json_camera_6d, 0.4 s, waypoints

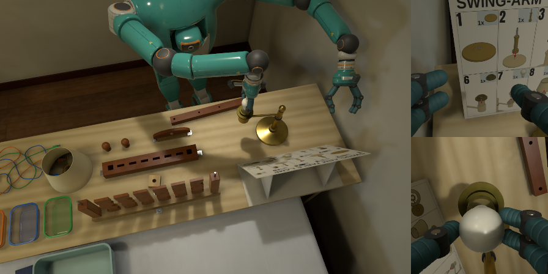R 159 -130 1105, 0 43 90, 0 -90 43, 35, tips 0 -26 145, 12 26 147, -12 27 147. L 518 -104 1098, 2 98 22, -100 3 -1, 60, tips 0 39 145, 12 -38 147, -12 -38 147. Base. Camera 1217, 0 -43 -90
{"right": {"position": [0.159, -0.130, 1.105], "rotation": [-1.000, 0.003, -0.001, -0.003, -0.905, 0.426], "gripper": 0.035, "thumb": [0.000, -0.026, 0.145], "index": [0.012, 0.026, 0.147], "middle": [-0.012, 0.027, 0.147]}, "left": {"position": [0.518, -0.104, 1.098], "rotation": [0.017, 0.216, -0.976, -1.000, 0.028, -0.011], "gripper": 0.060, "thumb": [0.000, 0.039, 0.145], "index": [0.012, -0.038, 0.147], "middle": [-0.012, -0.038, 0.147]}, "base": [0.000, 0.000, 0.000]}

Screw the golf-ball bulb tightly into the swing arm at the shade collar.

{"right": {"position": [0.158, -0.131, 1.105], "rotation": [-0.596, -0.724, 0.346, 0.803, -0.540, 0.253], "gripper": 0.020, "thumb": [0.000, -0.018, 0.143], "index": [0.012, 0.019, 0.145], "middle": [-0.012, 0.019, 0.145]}, "left": {"position": [0.518, -0.105, 1.098], "rotation": [0.013, 0.215, -0.977, -1.000, 0.029, -0.007], "gripper": 0.059, "thumb": [0.000, 0.039, 0.145], "index": [0.012, -0.038, 0.146], "middle": [-0.012, -0.038, 0.147]}, "base": [0.000, 0.000, 0.000]}
